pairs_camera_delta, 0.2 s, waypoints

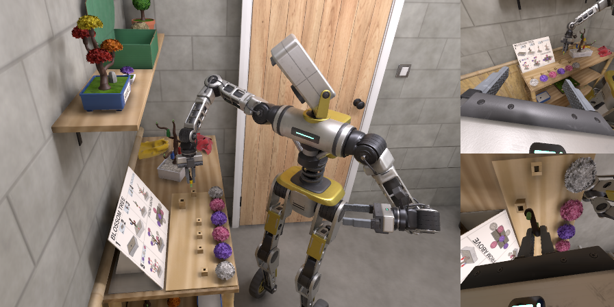R -178 120 1476, 3 95 32, 96 -11 25, 14. L 352 182 981, -93 -2 35, 35 -18 92, 110. Base. Camera 1034, 3 -86 -51

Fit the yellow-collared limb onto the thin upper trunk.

R: position x=-6 y=-20 z=+15 rotation rx=-0.3 ry=+8.1 rz=+4.9 grip=-14 | L: position x=+0 y=+0 z=+0
